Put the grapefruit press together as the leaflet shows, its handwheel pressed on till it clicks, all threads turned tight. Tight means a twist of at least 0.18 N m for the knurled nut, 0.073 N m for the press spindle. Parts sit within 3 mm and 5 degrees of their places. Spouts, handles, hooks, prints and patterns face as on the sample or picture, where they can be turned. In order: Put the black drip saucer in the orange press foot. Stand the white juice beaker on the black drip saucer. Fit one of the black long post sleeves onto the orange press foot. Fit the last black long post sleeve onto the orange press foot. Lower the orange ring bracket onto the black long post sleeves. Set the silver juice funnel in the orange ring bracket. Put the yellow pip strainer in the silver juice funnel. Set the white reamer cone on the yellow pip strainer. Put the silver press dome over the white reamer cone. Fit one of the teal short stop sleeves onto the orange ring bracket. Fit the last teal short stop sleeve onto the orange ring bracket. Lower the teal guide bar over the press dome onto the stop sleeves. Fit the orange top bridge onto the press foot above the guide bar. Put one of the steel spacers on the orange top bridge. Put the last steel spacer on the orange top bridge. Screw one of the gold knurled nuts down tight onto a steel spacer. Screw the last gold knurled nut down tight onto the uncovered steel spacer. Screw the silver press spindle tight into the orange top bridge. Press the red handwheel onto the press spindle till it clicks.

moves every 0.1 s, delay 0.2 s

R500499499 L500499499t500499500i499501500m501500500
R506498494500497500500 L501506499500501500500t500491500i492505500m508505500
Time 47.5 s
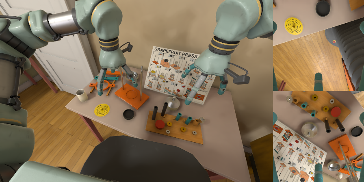C547 R558573320500600500402500520142t500418647i571541647m429541647e616533287 L480577334500600500598500480142t500582647i571459647m429459647e411532325

R516496488500493500500 L503518500t500488500i490506500m510506500
R531494477500488500500 L506536500500503500500t500489500i490505500m510506500
R545492468500482500500 L509553501500505500500t500492500i490505500m509505500
R556490461500478500500 L510565501500506500500t500494500i490505500m510506500
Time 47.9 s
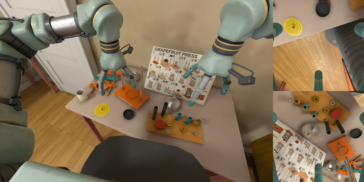C547 R561572318500600500401500515142t500418647i571541647m429541647e618533285 L480581334500600500598500479127t500572647i562464647m438464647e412533325

R561489457500475500500 L511572502501506500500t500495500i491506500m510506500
R563489456500475500500 L511575502501506500500t500495500i492505500m508505500
R563489455500474500500 L511576502501506499500t500493500i497502500m504502500
R561489457500475500500 L511573502501506499500t500492500i497501500m502501500
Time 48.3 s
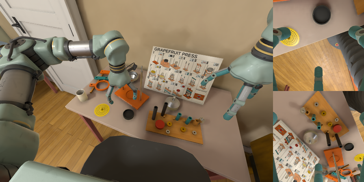C547 R579569306500600500400500490142t500418647i571541647m429541647e631531268 L483603336500600500596500473104t500563647i551471647m449471647e413545328

R557490459499476499500 L510569502501506499500t500499500i493504500m507504500
R547491466499480499500 L508557501500505500500t500488500i477513497m522513497e511539500
R535493474499485499500 L505543501500504500500t500499500i499501500m501501500
R520495484500490499500 L503526501t500499499i507496500m493496500
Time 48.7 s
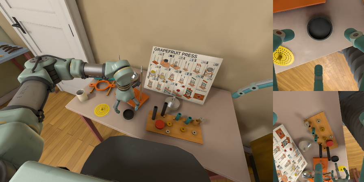C547 R599566292500600500407500463142t500418647i571541647m429541647e641532244 L487627337500600500594500466090t500557647i544474647m456475647e417560329

R509497492
hold
L499499499
R499499499500500500500
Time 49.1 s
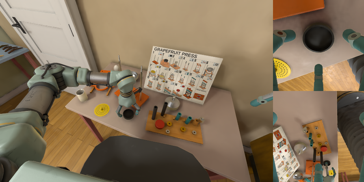C547 R607565287500600500412500453142t500418647i571541647m429541647e643533233 L488636337500600500593500464089t500554646i545474647m455474647e419568329

hold
hold
hold
R498497499 L498498499
R497497499 L498497499
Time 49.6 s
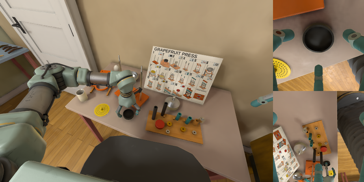C547 R607565287500600500412500452142t500418647i571541647m429541647e643533233 L488637337500600500593500464092t500554646i547473647m453473647e419568329

hold
hold
hold
L499506499t500495500i496502500m504502500
L499513500500501499500t500494500i496503500
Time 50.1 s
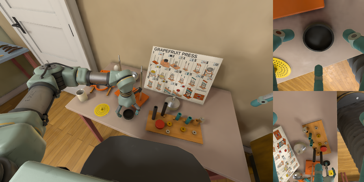C547 R607565287500600500412500452142t500418647i571541647m429541647e643533233 L488636337500600500593500464092t500554646i547473647m453473647e419568329

L499520499i496503500m504502500
L499521499t500495500i496503500m504502500
L499516499t500495500i496502500m504502500
L500510500t500495500i496502500m504502500
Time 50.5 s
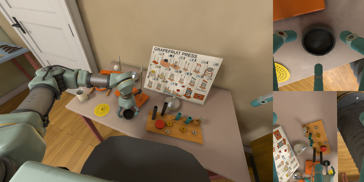C547 R607565287500600500412500452142t500418647i571541647m429541647e643533233 L488641337501600500593500463082t500549646i543476647m457475647e419570329

Lt500495500i496502500m504503500
L500502499t500496500i496502500m504503500
L499500499t500496500i496502500m504503500
Lt500496500i496502500m504502500
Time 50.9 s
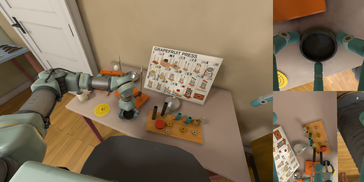C547 R607565287500600500412500452142t500418647i571541647m429541647e643533233 L488644337501600500593499463072t500543646i539478647m461477647e419573328

Lt500496500i496503500m505502500
Lt500499500i497501500m503501500
Lt500494499i491505498m509505498
Lt500489497i485508496m514508496
Lt500488497i484509495m516510495
hold
Lm516509496
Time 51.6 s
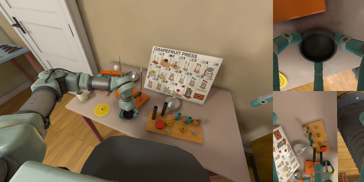C547 R607565287500600500412500452142t500418647i571541647m429541647e643533233 L488645337501600500593499463063t500539646i535480647m465480647e419573328

hold
hold
L499486499
L497472499
L492453499
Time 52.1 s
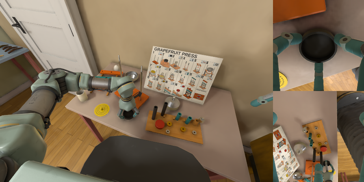C547 R607565287500600500412500452142t500418647i571541647m429541647e643533233 L488645337501600500593499463062t500538646i534480646m465481646e419573328

L485441499
L479431500
L476427501
L477426508
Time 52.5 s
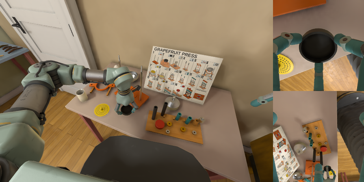C547 R607565287500600500412500452142t500418647i571541647m429541647e643533233 L486630337501600500593499463062t500538646i534480646m465481646e416565329

R499498499 L482427516
L490432529
L499438541
L508447552
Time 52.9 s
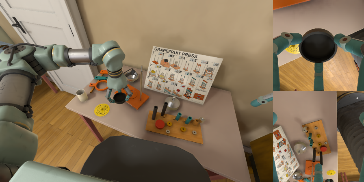C547 R607564287500600500412500452142t500418647i571541647m429541647e643533233 L479605341501600500593499463062t500538646i534480646m465481646e410549327

L514454559e537471510
L518461564
L520470564
L520493559
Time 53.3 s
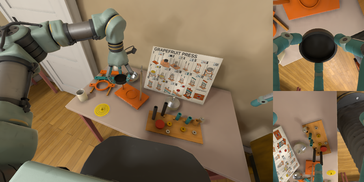C547 R607565287500600500412500452142t500418647i571541647m429541647e643533233 L482588358501600500593499463062t500538646i534480646m465481646e416536328

L519519549
L514548529
L509565510
L504575495
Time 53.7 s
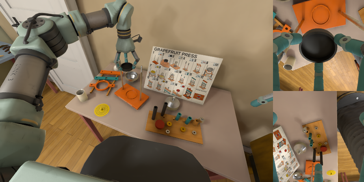C547 R607565286500600500412500452142t500418647i571541647m429541647e643533233 L488586377501600499593499463062t500538646i534480646m465481646e432532332

L503576489
L503574488e499551502
L503569488e502549501
L502557491
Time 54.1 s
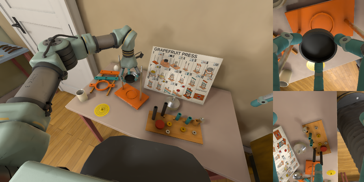C547 R607565286500600500412500452142t500418647i571541647m429541647e643533233 L491611377500600500593499463062t500538646i534480646m465481646e434546334

L501542494
L500524497
hold
hold
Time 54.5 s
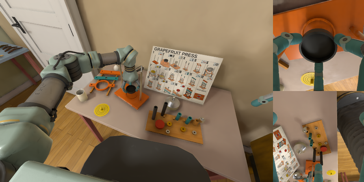C547 R607564286500600500412500452142t500418647i571541647m429541647e643533233 L492630375501600500593499463062t500538646i534480646m465481646e434560334

hold
L499506499
L499513500
L499518500
L499517500
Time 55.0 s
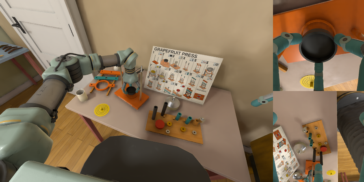C547 R607564286500600500412500452142t500418647i571541647m429541647e643533233 L492632375501600500593499463062t500538646i534480646m465481646e434562334

L499514499500499500500
L499512499
hold
hold
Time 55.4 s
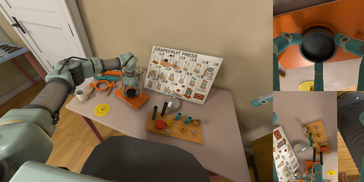C547 R607564286500600500412500452142t500418647i571541647m429541647e643533233 L492638375501600500593499463062t500538646i534480646m465481646e435566333

L499501499
hold
hold
Lt500494499i493505499m508504499
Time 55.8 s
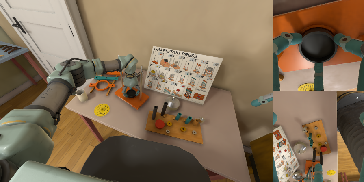C547 R607564287500600500412500452142t500418647i571541647m429541647e643533233 L492639375500600500593500464062t500538646i534480646m465481646e436567334

Lt500499500i500500501m501500500
Lt500501500i501499500m499499500
Lt500503500i502499500m498499500
Lt500504500i503498500m497498500
Lt500508500i507496500m493496501
Lt500508500i507495500m490494501
Li505497500m489493501
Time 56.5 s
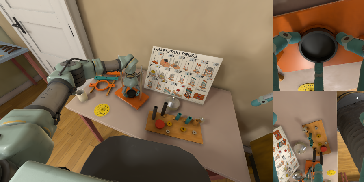C547 R607564287500600500412500452142t500418647i571541647m429541647e643533233 L492640375500600500593500464068t500542646i537479646m464480646e436567333

Lm495496500
Lm501500500
hold
hold
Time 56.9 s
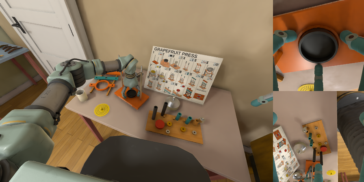C547 R607564286500600500412500452142t500418647i571541647m429541647e643533233 L492640375501600500593499464085t500550646i543475647m455474647e436567333

L499495499
L499489499
L499481499
L499474499
L499471499
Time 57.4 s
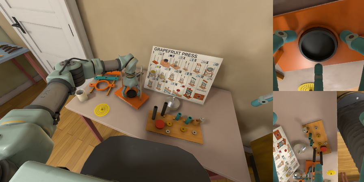C547 R607564286500600500412500452142t500418647i571541647m429541647e643533233 L492639375501600500593499464084t500550646i543475647m456475647e435567333

L499471499
L498478499
L498486499
hold
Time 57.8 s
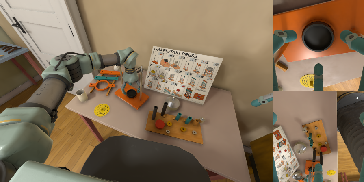C547 R607564286500600500412500452142t500418647i571541647m429541647e643533233 L492629375501600500593499464084t500550646i543475647m456475647e434561334

hold
hold
L498487502i499500500
L497474506500499500500t500496500i495503500m505503500
L495454511500498500500t500498500i498501500m502501500
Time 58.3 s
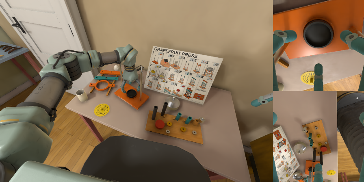C547 R607564286500600500412500452142t500418647i571541647m429541647e643533233 L492627375501600500593499464084t500550646i543475647m456475647e434559334

L493442513500497500500t500495499i494504499m506503499
L491431516500497500500t500501500i501500500m499500500
L490427516500497500500i502499500m499499500
L485426516500496500500
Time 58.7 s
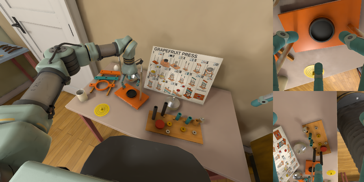C547 R607564286500600500412500452142t500418647i571541647m429541647e643533233 L491615378500600500594500465077t500547646i540477646m460477647e435551334

L478430513500496500500e504462495
L462444506500496500500
L446464497500496500500
L433489488500496500500
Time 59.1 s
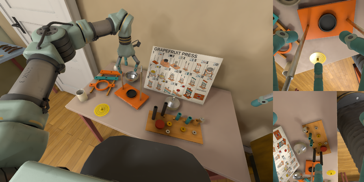C547 R607564286500600500412500452142t500418647i571541647m429541647e643533233 L486591384500600500595500469079t500548646i541476646m459476647e436536333

L429509481
L430522477500498500500
L431528476500498500500
L433530477
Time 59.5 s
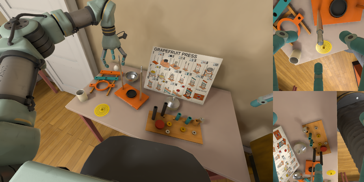C547 R607565286500600500412500452142t500418647i571541647m429541647e643533233 L467584381501600500596499474080t500548646i542476646m459476647e420533328

L433532478500498500500
L435535480
L435538483500498500500
L438542487500498500500
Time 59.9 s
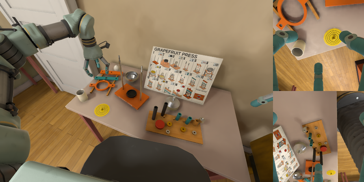C547 R607565286500600500412500452142t500418647i571541647m429541647e644533233 L445594374501600501597499475080t500548646i542476646m459476647e399539319

L440546490500497501500
L446547494
L452545497500498501500
L463536499500498500500
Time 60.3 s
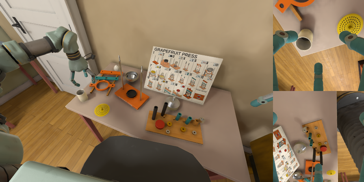C547 R607565287500600500412500452142t500418647i571541647m429541647e644533233 L424609369501600501597499478080t500548646i542476646m459476647e385547309

L474526499
L486513499
L494505499
hold
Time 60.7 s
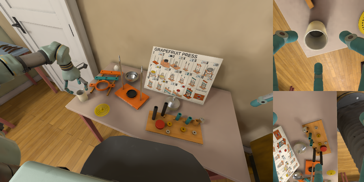C547 R607565287500600500412500452142t500418647i571541647m429541647e644533233 L411621369500600500598500480080t500548646i542476646m459476647e381553305

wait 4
L501498499
L502498499
hold
hold
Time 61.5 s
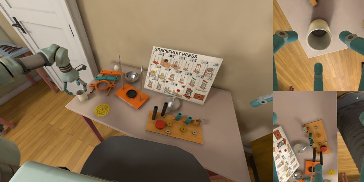C547 R607565287500600500412500452142t500418647i571541647m429541647e644533233 L408624369500600500598500480080t500548646i542476646m459476647e380554304

hold
L500505499t500496500i496502500m504502500
L501512499t500495500m504503500
L501518499t500495500i496502500m504503500
